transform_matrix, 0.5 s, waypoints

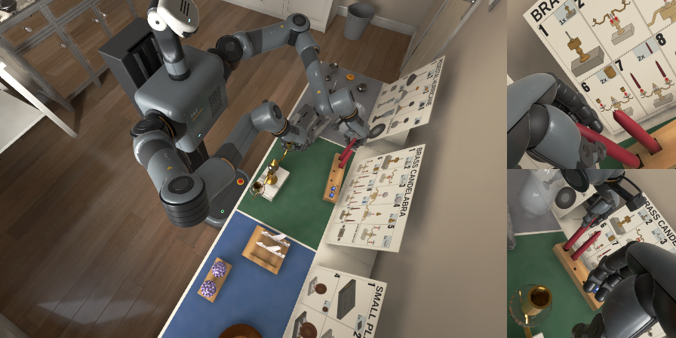R 442 64 237, 2 -2 -100, 86 51 0, 38, tips 17 20 123, 26 74 125, 6 74 125, -13 40 66. L 640 242 160, 0 0 -100, -99 -15 0, 9, tips 17 -34 123, 25 -60 124, 6 -58 125, -14 -43 56. Base. Camera 539 -428 996, -21 40 -89, 88 47 0
right matrix: -0.515 0.857 0.017 0.442 0.857 0.515 -0.023 0.064 -0.028 0.002 -1.000 0.237; gripper: 0.038; thumb: 0.017 0.020 0.123; index: 0.026 0.074 0.125; middle: 0.006 0.074 0.125; ring: -0.013 0.040 0.066
left matrix: 0.148 -0.989 0.003 0.640 -0.989 -0.148 0.001 0.242 -0.001 -0.004 -1.000 0.160; gripper: 0.009; thumb: 0.017 -0.034 0.123; index: 0.025 -0.060 0.124; middle: 0.006 -0.058 0.125; ring: -0.014 -0.043 0.056
base: 0.000 0.000 0.000

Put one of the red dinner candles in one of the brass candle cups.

right matrix: -0.626 0.780 0.006 0.528 0.780 0.626 -0.011 -0.069 -0.012 -0.002 -1.000 0.229
left matrix: 0.149 -0.989 0.002 0.588 -0.989 -0.149 0.002 0.192 -0.001 -0.002 -1.000 0.243; gripper: 0.000; thumb: 0.018 -0.044 0.121; index: 0.025 -0.055 0.123; middle: 0.006 -0.054 0.123; ring: -0.013 -0.042 0.056
